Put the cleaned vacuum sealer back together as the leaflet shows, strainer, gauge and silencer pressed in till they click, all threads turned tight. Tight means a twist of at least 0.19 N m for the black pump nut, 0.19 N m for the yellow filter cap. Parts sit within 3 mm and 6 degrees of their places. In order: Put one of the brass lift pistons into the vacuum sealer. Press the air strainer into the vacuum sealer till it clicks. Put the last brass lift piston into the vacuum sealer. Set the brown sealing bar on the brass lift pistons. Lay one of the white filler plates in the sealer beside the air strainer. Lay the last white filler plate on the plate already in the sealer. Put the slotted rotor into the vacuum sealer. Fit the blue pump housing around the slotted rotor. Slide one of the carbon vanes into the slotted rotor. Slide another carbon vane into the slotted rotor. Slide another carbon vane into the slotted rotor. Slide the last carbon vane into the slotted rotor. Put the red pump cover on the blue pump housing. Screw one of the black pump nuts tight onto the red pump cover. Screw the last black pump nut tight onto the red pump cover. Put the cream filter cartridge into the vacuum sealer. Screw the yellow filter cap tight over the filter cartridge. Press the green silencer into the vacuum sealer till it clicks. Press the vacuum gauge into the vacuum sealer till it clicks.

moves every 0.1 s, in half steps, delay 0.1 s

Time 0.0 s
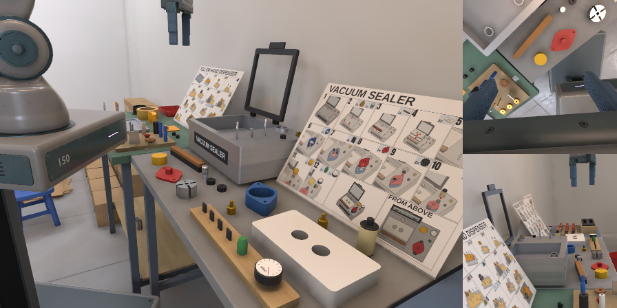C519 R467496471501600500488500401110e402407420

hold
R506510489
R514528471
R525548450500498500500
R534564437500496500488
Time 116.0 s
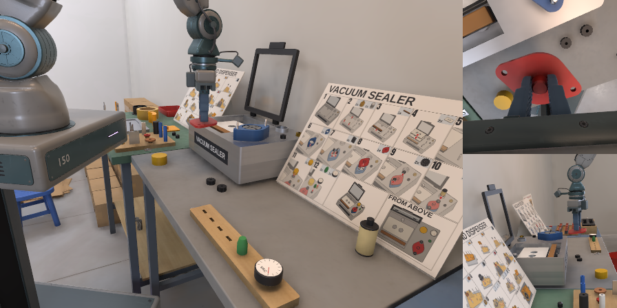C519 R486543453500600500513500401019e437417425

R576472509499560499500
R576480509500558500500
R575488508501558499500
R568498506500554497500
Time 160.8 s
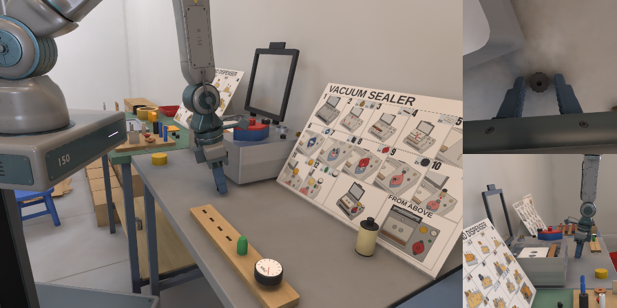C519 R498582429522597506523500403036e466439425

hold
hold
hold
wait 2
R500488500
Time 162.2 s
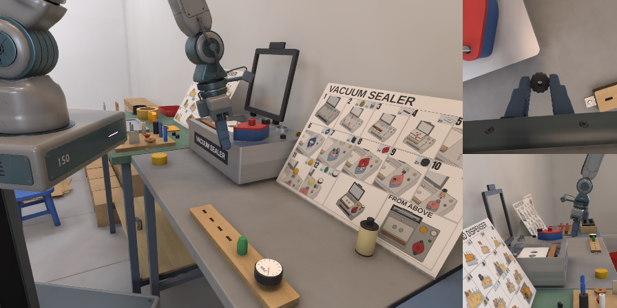C519 R500552434523597506525500403024e444420417

R529442571501494501500
R525478561501496501500
R518504546500496500500
R509510525
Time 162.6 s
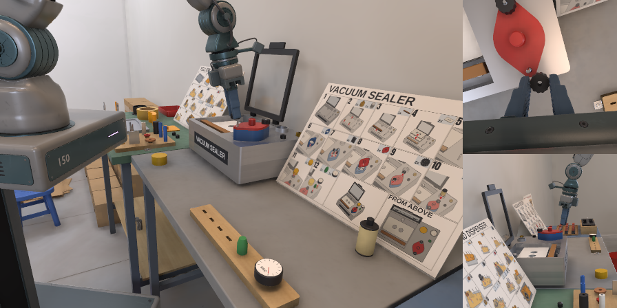C519 R506539448522597506528500404024e439417419

hold
hold
hold
R500502500
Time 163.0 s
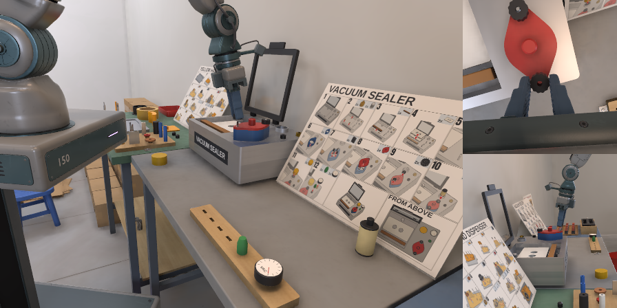C519 R507540451522597507529500404024e441418421

R500504500
R500508500
R500510500
R500510500
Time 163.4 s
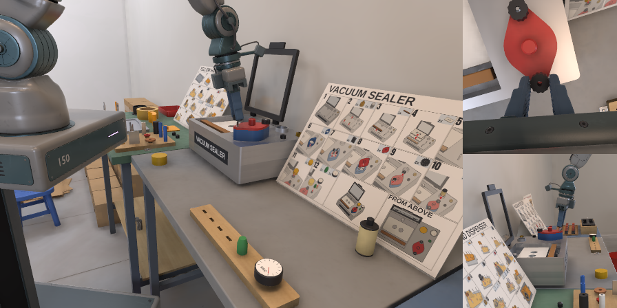C519 R507541451522597507529500404024e442419422

R500510500
R500512500
R500512500
R500508500
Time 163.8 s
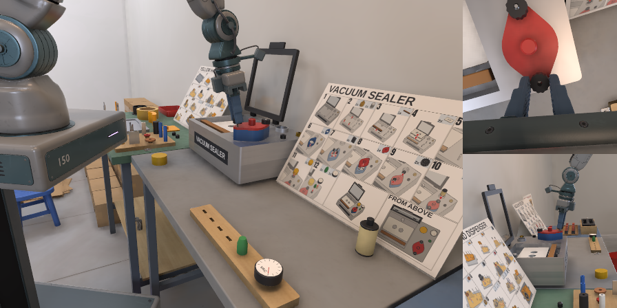C519 R507544451522597507529500404024e443420422

hold
hold
R500502500500510500500
R500502500500520500500
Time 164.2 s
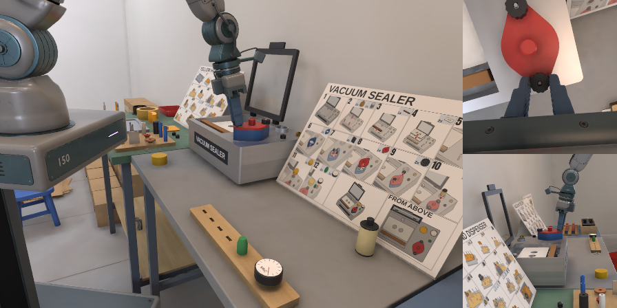C519 R507545451522597507529500404024e444420422

R500502500500528500500
R500502500500534500500
R500502500500538500500
R500502500500538500500
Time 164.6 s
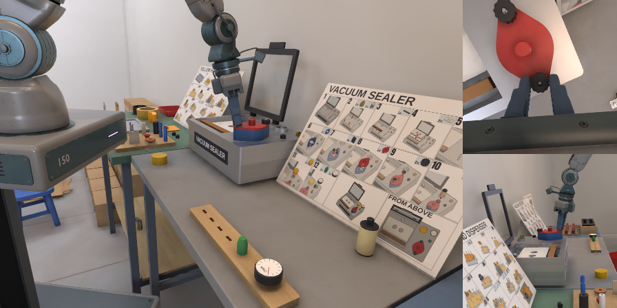C519 R507545452523597503511500401024e442420427

R500502500500538500500e498504521
R500502500500538500500
R501502499500538500500
R501502499500538500500
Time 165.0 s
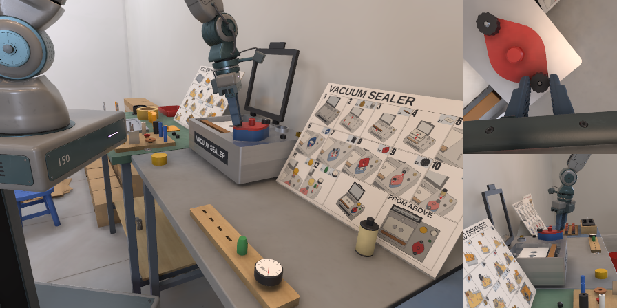C519 R507545452523597496484500401024e441421432

R501502499500538500500
R501502499500538500500
R501502499500538500500
R501502499500538500500
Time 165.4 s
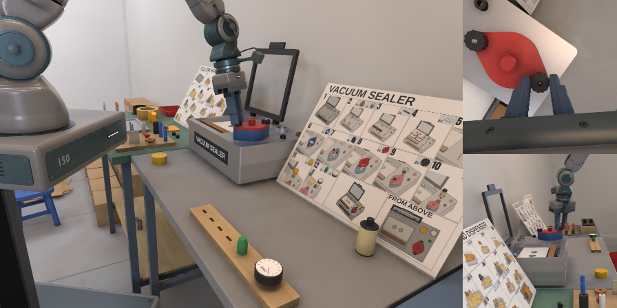C519 R507545452521597491458500409024e441421437

R501502499500534500500
R501502499500530500500
R501502499500524500500
R501502499500516500500
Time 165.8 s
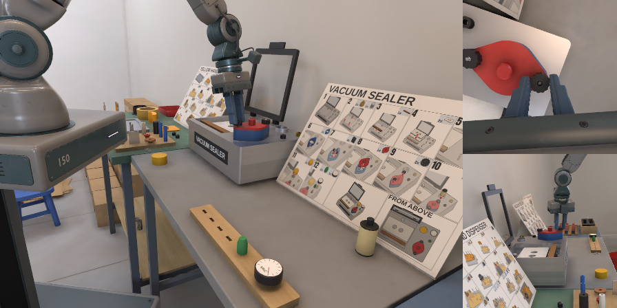C519 R507545452518597486437500422024e440423441

hold
hold
R500500500
hold
hold
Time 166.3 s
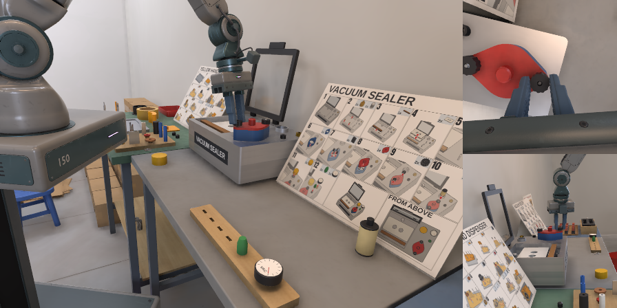C519 R507545452517597485432500427024e440423442

hold
R501502499500500500510
R501504499501500501509
R501502499505500506500
R500500500511500512500
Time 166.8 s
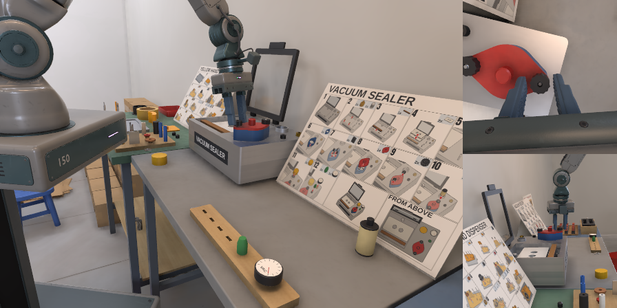C519 R507545452516598485432500427033e441423442

R499500499515500516500
R500502500516500518500
R500502500515500516500
R500502500512496513500
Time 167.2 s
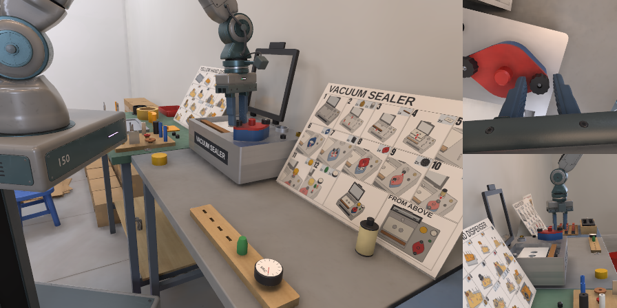C519 R507545451505600495432500427033e445424436

R499500499507472507500
R500500500503444503500
R500498500500416500500
R500500500500396500500
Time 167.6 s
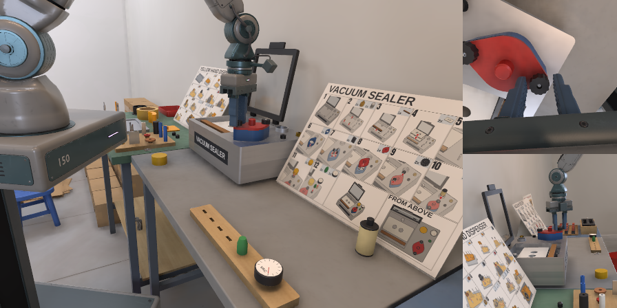C519 R507546451500600500454500411033e449425430

R499500499500386500500
R499500499501384501500
R500500500501384501500
R500500500500386500500
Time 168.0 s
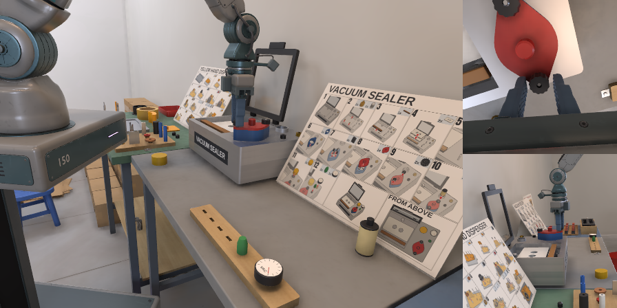C519 R507545451500600500534500406033e451425424

R500500500500386500500
R500500500500384500500
R501500499501384499500
R500500500503386500500
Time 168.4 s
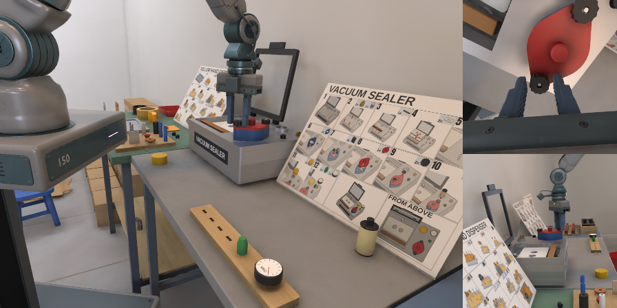C519 R507545451500600500593500463033e454427416

R499500501501386501500
R500500500500386500500
R500500500500384500500
R500500500500386500500
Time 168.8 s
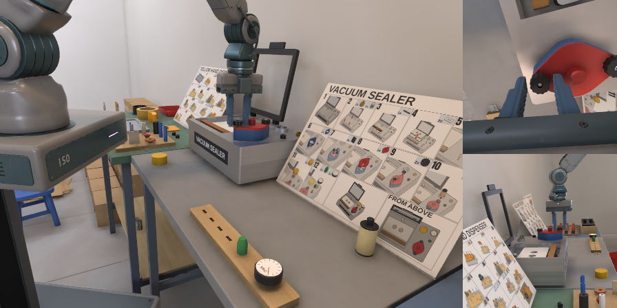C519 R507545451500600500590500544033e457429408

R500500500500394500500
R500500500501408499500
R499500499501432499500
R499500499500454500467
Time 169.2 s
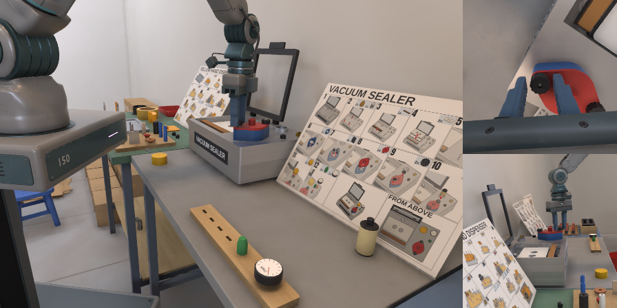C519 R507545451500600500537500593033e460433401

R500500500500478500500
R501500501500494500500
hold
R501500499500504500500
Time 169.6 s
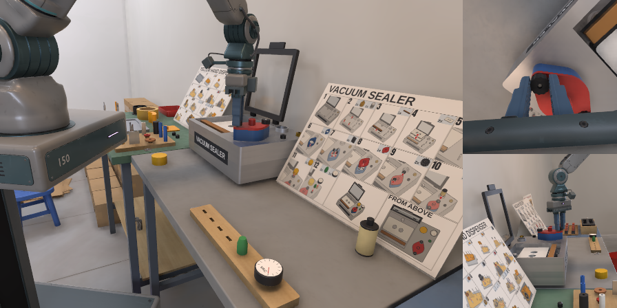C519 R507545451500600500523500597022e460434399

R501500499500528500500
R500500497500556500500e495492513
R500500497500584500500
R500500497500604500500
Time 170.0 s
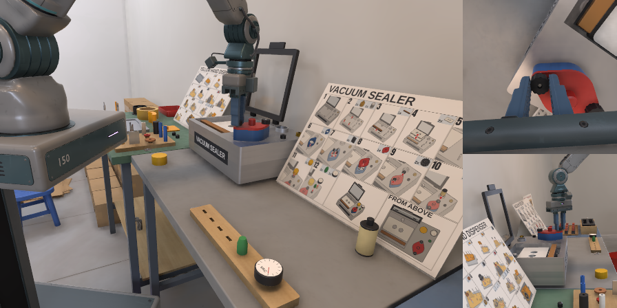C519 R507545451500600500548500588022e460433400

R500500497499612501500
R500500497499614501500
R500500497499614501500
R500500497497614500500
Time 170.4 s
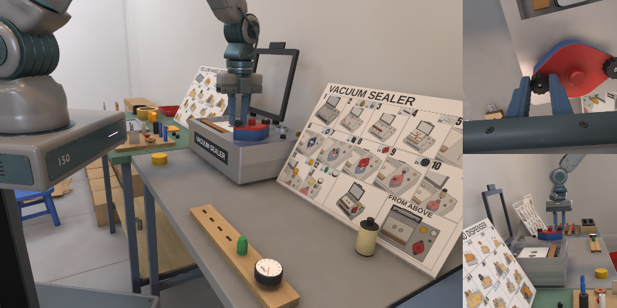C519 R507545451500600501596500526022e457429408

R500500497497614500500
R500500497499616501500
R500500497499614501500
R500500497499614501500
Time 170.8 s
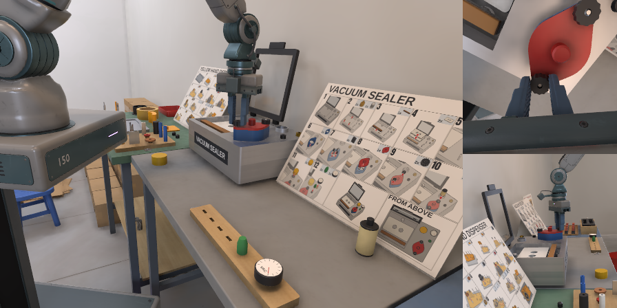C519 R507545451501600500585500447022e454427416

R500500497499614501500
R500500497499614501500
R500500497499614501500
R499500499499614501500
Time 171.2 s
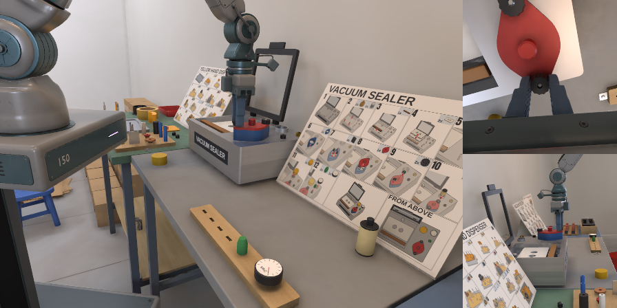C519 R507545451500600500519500402022e451425424

R499500499500614500500
R499500499500612500500
R500500497499612501500
R500500497499612501500
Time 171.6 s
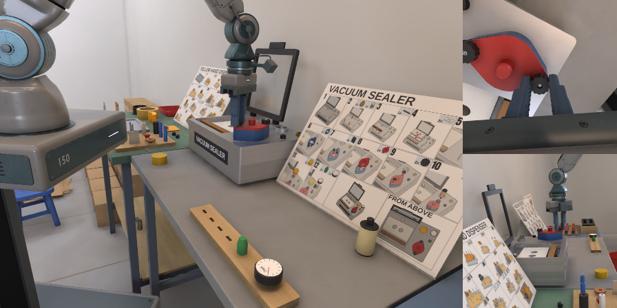C519 R507546451500600500441500420022e448425431

R500500497499612501500
R499500499499612501500
R499500499497614500500e491504529
R499500499497612500500
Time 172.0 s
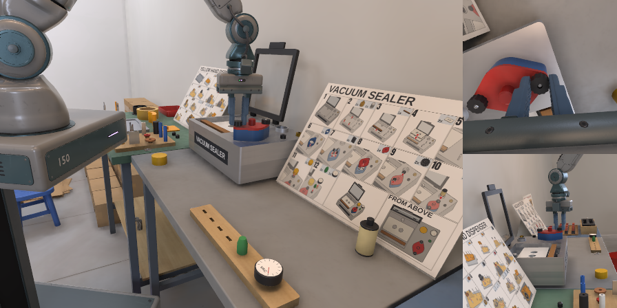C519 R507546451500600500401500489022e446425438

R500500497499604501500
R500500497499590501500
R501500499499568501500
R501500499500544500500
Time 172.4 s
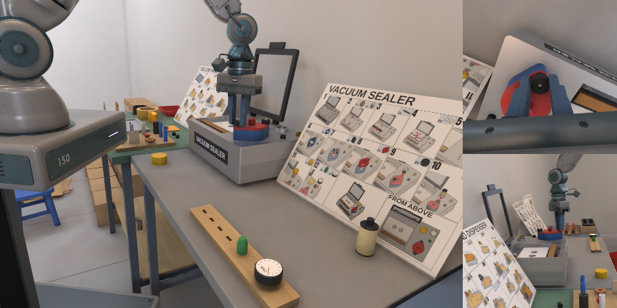C519 R507546451500600500417500556022e444426444

R501500499500522500500
hold
hold
R501500499500498500511
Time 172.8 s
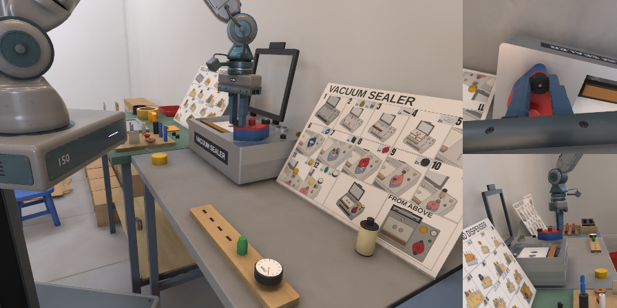C519 R507546451500600500427500568022e444426446

R501500499500492500500
R500500500500468500500
R499500501500442500500
R500500500500416500500
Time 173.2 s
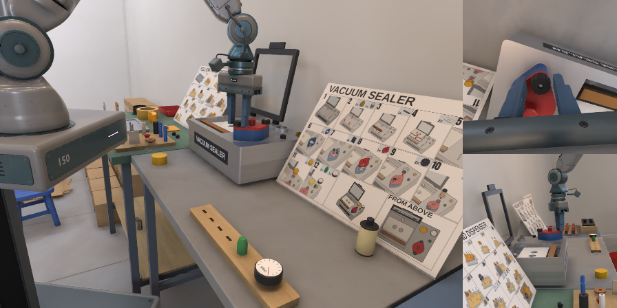C519 R507546451500600500417500556033e444426445

R500500500500398500500
R500498500500390500500
R500500500500388500500
R500500500500388500500
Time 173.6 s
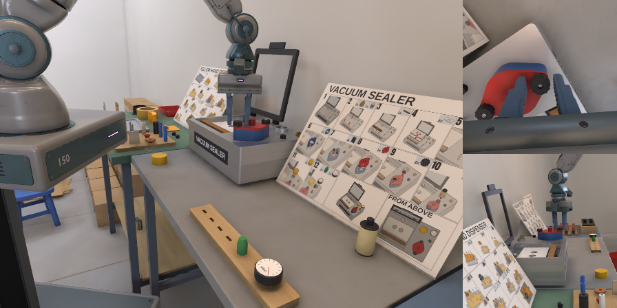C519 R507546451500600499401500486033e446425439

R500500500501388501500
R500498500501386501500
R500500500501386499500
R500500500501388499500
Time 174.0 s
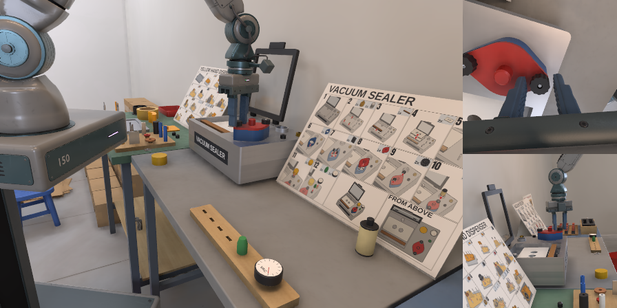C519 R507546451500600500444500417033e448425432

R500500500500388500500
R500500500500388500500
R500500500500388500500
R499500499500388500500
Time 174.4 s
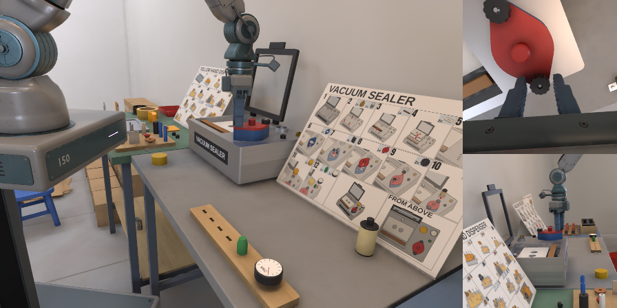C519 R507546451501600500522500402033e451425425

R499500499500388500500
R500500500501388501500
R500500500500388500500
R500500500500386500500
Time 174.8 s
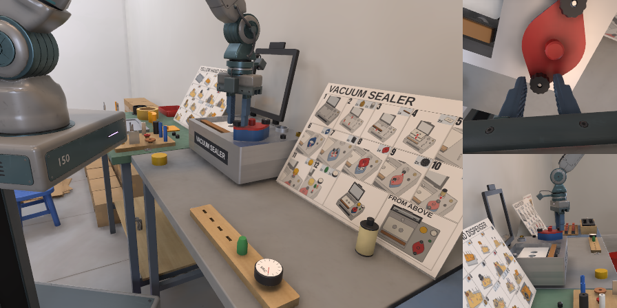C519 R508545451500600501586500450033e453426417

R497500500500386500500
R500500500500388500500
R500500500500388500500
R500500500500388500500
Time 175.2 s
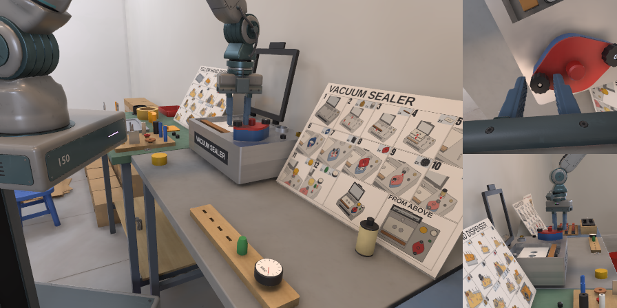C519 R507546451500600500596500529033e456429410

R501500499500390500500
R500500497500396500500
R500500500500408500500e516522461
R499500501501432501500
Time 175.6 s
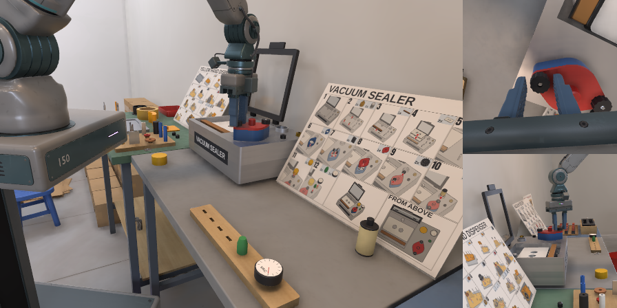C519 R508545451500600499547501588033e459432403

R500500500501456501467
R500500500500478500500
hold
hold
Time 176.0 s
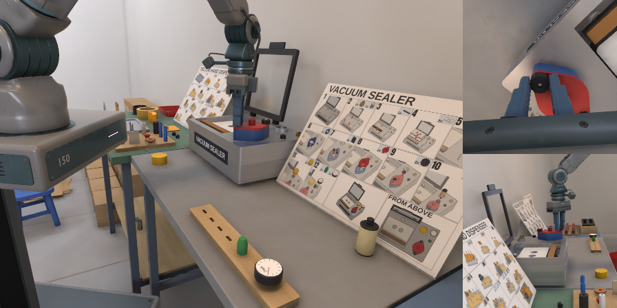C519 R508546451500600499520501598023e461435398

R499500499500506500500
R499500499500528500500
R499500499500556500500
R499500499500586500500
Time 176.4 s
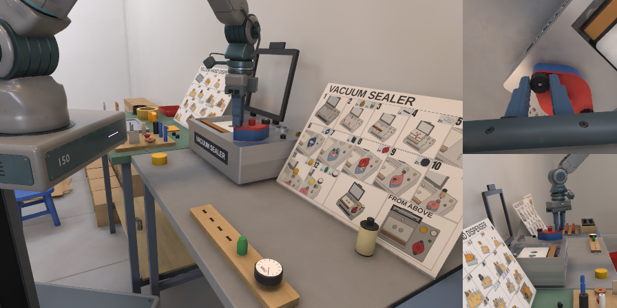C519 R508546451500600500533500594023e461435399

R499500499500604500500
R500502500500612500500
R500502500500612500500
R500502500499612499500
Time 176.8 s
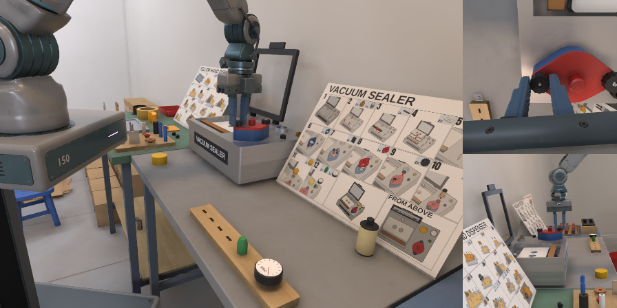C519 R507546451500600500588500547023e458431405

R500502500497614500500
R500500500499614501500
R500500500500612500500
R500500500500612500500
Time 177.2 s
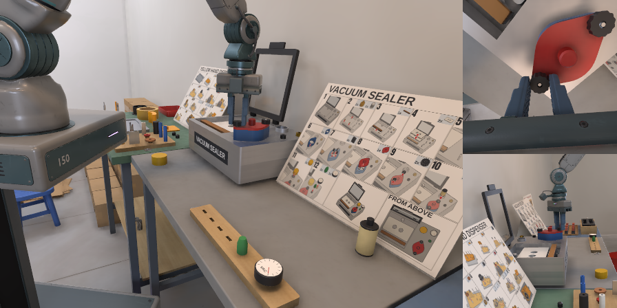C519 R507546451500600500594500467023e455427414

R500500500500614500500
R503500500500614500500
R503500500500612500500
R503500500500612500500
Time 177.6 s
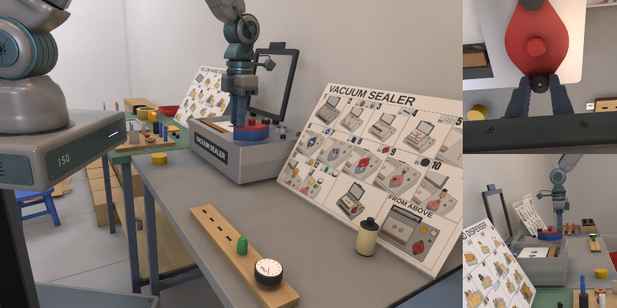C519 R507546451500600500539500408023e452426421

R501500499500612500500
R501500499500612500500
R501500499499612501500
R501500499499614501500
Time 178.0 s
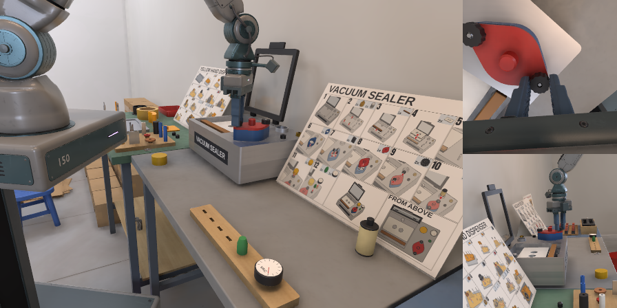C519 R507546452500600500460501408023e449425429

R501500499500614500500
R501500499499612499500
R501500499499612501500
R500500497499612501500
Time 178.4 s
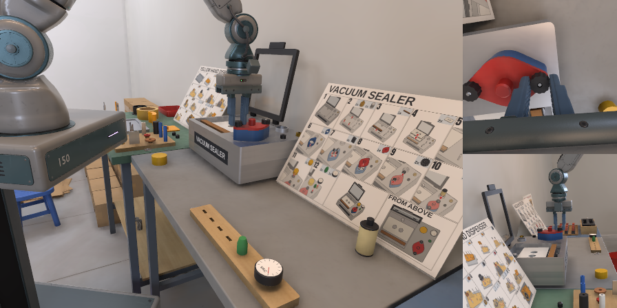C519 R507546452501600500405501467023e447425436

R500500497499612501500e491504529
R500500497499604501500
R500500497499592501500
R500500497499568501500
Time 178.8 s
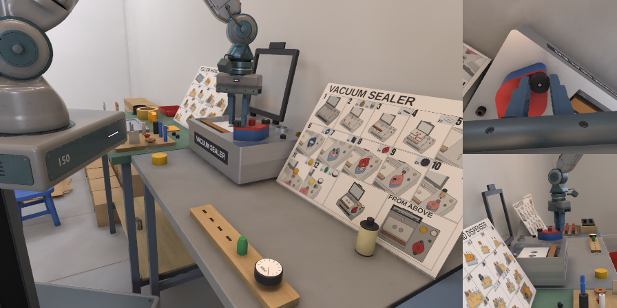C519 R507546452500600500410500543023e445426442

R500500497499544501500
R500500497500522500500
hold
hold
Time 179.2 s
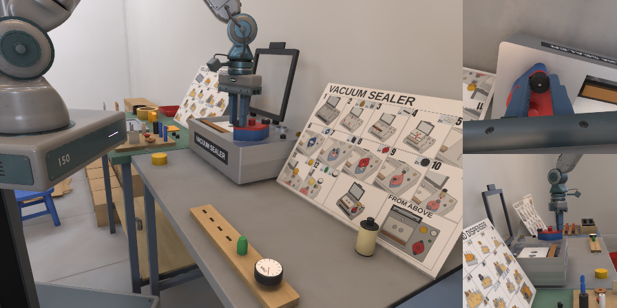C519 R507546452500600500426500567023e444426446

R500500497500498500510
R500500497499494499500
R499500499500472500500
R499500501500444500500
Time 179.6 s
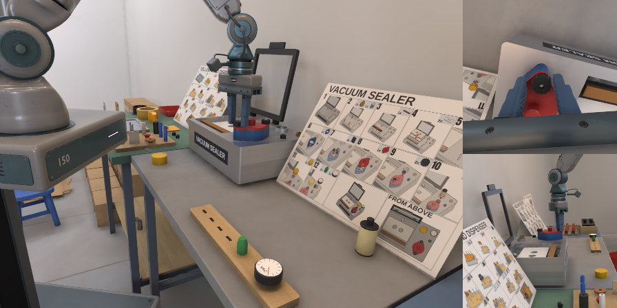C519 R507546451501600500424501565033e444426446

R500500500500416500500
R500500500500396500500
R500500500500388500500
R500500500500388500500
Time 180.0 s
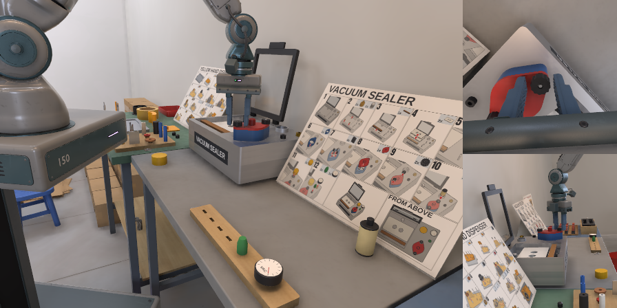C519 R507546451501600500400501506033e445425441

R500500500500388500500
R500500500500388500500
R500500500501388501500
R499500499501386501500
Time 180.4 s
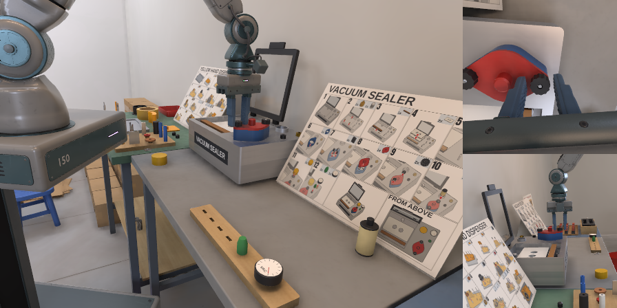C519 R507546451501600500427501431033e447425434

R500500500500386500500
R500500500500388500500
R500500500500388500500
R499500499500388500500
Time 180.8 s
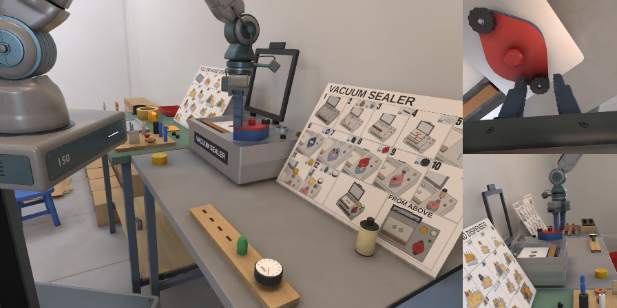C519 R507546451500600500502500400033e450425427

R499500499501388501500
R500500500501388501500
R500500500500388500500
R500500500501388499500
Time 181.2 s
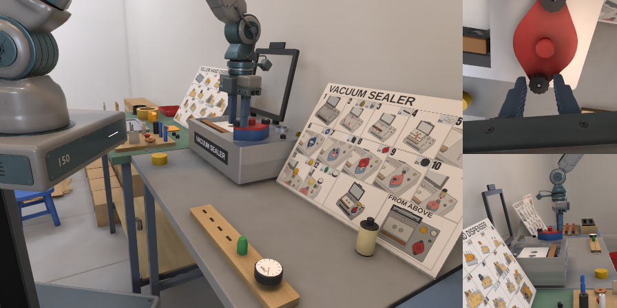C519 R508546451500600500574501433033e453426419

R499500501500388500500e516512458
R499500499500386500500
R500500500500386500500
R500500500500388500500
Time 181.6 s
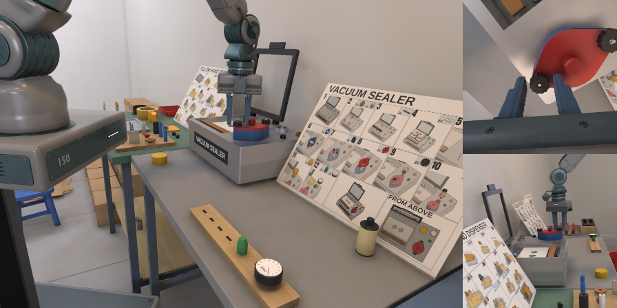C519 R507546451500600500600500510033e456428411

R500500500500388500500
R499500499501390501500
R500500500501398501500
R501500499500408500500
